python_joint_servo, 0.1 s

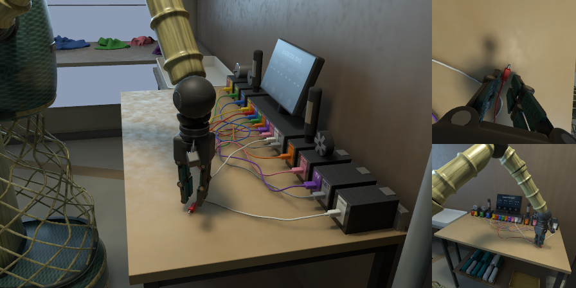R joints 129 16 -36 99 35 -36 50, 628 -645 38, 0 1 -100, -92 40 1, 24. Torso joints 659. Base. Camera 565 -1401 523, 13 89 -43, 99 -13 2
arm.servo_j([2.244, 0.271, -0.636, 1.725, 0.603, -0.631, 0.869])
arm.gripper.move(0.024)
torso.move(0.659)
base.move(0.000, 0.000, 0.000)

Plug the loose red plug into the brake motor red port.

arm.servo_j([2.224, 0.284, -0.623, 1.720, 0.613, -0.609, 0.872])
